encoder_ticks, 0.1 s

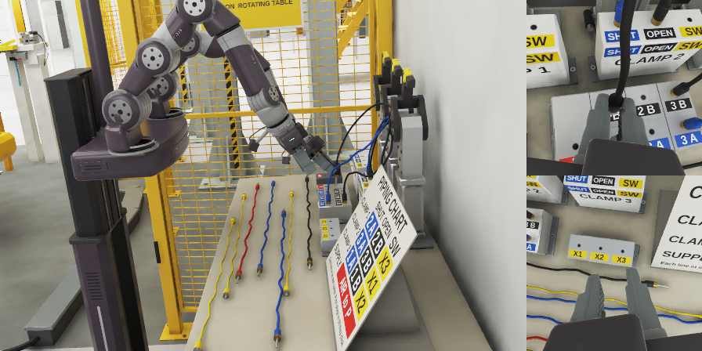R joints 2 39 -6 125 -66 -10 48, 513 -169 249, 45 14 -88, 30 -95 0, 25. L joints 5 39 53 69 -37 -29 18, 592 167 128, 68 -24 -70, -32 -95 2, 13. Torso joints 873. Base. Camera 521 -1586 702, -8 95 -31, 99 6 -8
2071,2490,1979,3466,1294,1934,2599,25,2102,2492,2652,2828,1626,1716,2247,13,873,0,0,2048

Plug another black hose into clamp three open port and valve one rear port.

2071,2452,1994,3506,1316,1934,2575,25,2098,2522,2661,2791,1656,1694,2217,0,873,0,0,2048
